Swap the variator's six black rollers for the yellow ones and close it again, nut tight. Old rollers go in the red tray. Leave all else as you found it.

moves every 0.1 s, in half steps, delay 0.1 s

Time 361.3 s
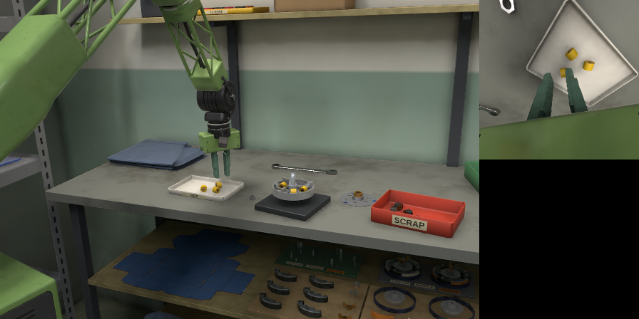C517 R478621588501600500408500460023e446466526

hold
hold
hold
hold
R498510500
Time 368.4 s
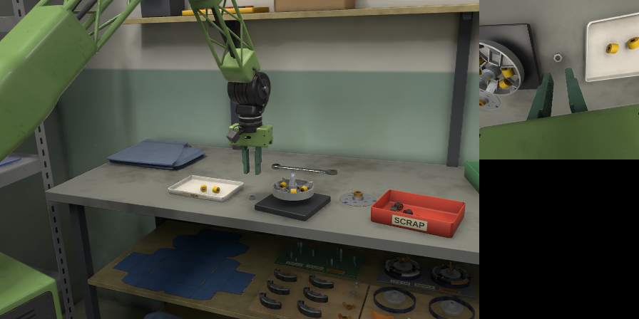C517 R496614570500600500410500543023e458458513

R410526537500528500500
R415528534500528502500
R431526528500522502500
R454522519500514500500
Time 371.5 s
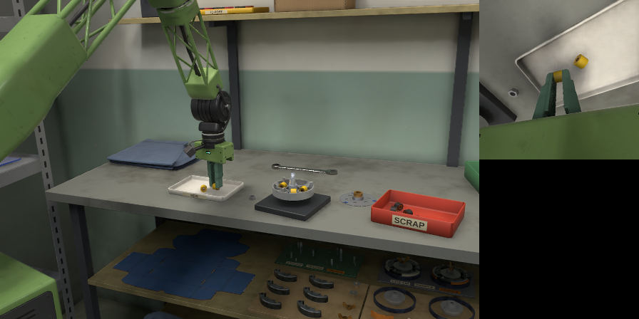C517 R475623579500600499423500563012e447462523

R539448483500508500500
R565456471500514500500
R583464466500518500500
R588470463500520500500
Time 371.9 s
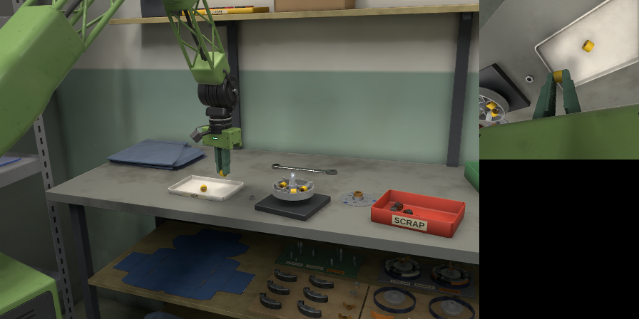C517 R486612574500600500428500569012e453456514

R590474461500520500500
R590476461500518500500
R590476461500518500500
R590478461500520500500
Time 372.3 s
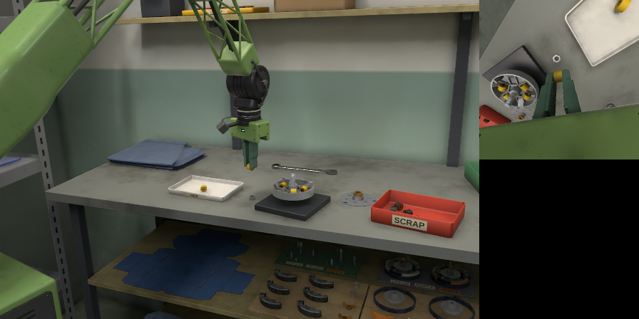C517 R506606566499600500439500579012e464454505

R590480461500520498500
R590484461500520498500
R586492462500518500500
R577504466498516500500
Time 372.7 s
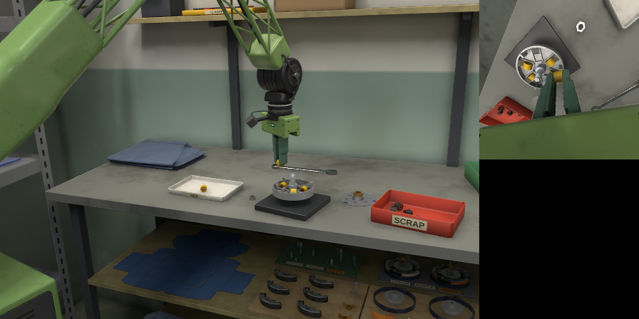C517 R526602557500600500452500587012e475456497

R549526479498510500500
R521544491500504500500
R504544499
R500534500
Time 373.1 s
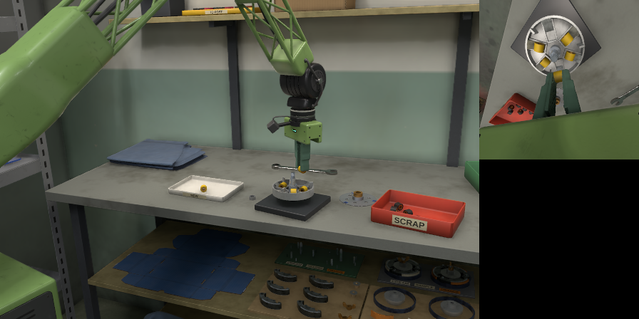C517 R535609553499600500457500590012e481461498

R500520500
hold
hold
hold
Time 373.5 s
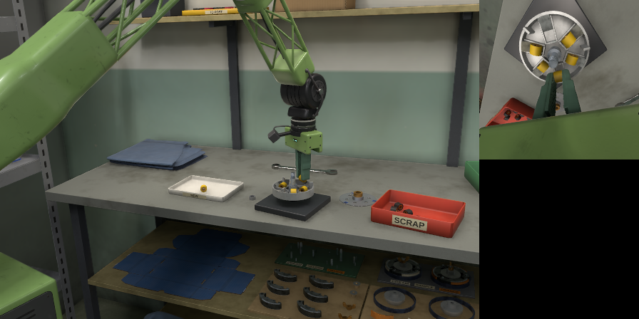C517 R535612553499600500457500590012e482463499

hold
R498506500
R498512500
R500514500
R500514500
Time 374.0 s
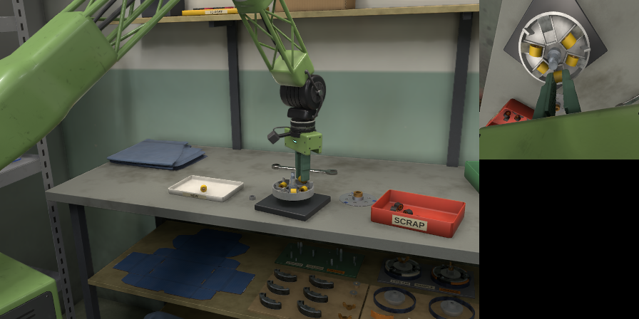C517 R535614553499600500457500590012e482464499

R500514500
R500512500
R500512500
R500512500
